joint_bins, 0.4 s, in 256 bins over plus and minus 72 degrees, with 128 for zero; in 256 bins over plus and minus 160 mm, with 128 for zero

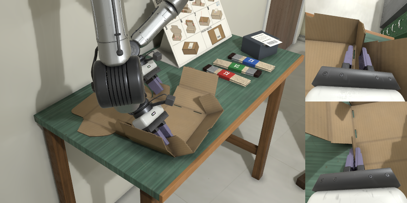R joints 12 23 -78 75 65 -80 46, 96 -114 46, -74 4 -67, -3 100 9, 2. L joints -23 20 -51 86 28 -88 44, -68 122 51, -71 3 -71, 4 100 0, 20. Torso joints 657. Base. Camera -476 836 770, 44 -69 -58, -85 -53 -1

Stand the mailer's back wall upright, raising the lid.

128 128 128 128 128 128 128 1 128 130 128 135 126 125 130 162 128 128 128 128
